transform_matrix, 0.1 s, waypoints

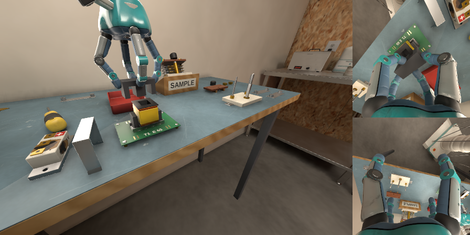R 418 -331 270, 0 0 -100, 0 100 0, 126, tips 0 -73 123, 72 0 123, 0 72 123, -72 0 123. L 420 70 109, -6 -5 -100, -55 83 -1, 58, tips 0 35 122, 22 0 119, 0 -37 122, -13 0 115. Base. Head -2 28. Camera 168 -4 157, 88 -3 -47, -3 -100 0
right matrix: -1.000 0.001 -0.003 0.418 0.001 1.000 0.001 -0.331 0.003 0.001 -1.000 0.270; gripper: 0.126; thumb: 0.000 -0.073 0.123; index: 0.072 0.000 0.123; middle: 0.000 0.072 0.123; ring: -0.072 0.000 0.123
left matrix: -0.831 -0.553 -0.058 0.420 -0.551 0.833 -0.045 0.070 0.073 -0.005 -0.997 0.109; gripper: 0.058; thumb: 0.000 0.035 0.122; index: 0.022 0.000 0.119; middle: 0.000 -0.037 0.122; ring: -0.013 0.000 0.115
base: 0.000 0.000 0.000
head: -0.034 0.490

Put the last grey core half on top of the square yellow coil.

right matrix: -1.000 0.001 -0.002 0.418 0.001 1.000 0.001 -0.330 0.002 0.001 -1.000 0.271
left matrix: -0.859 -0.509 -0.053 0.414 -0.507 0.861 -0.043 0.061 0.067 -0.010 -0.998 0.104; gripper: 0.044; thumb: 0.000 0.008 0.110; index: 0.000 -0.001 0.108; middle: 0.001 0.003 0.102; ring: -0.005 -0.001 0.111
head: -0.036 0.490
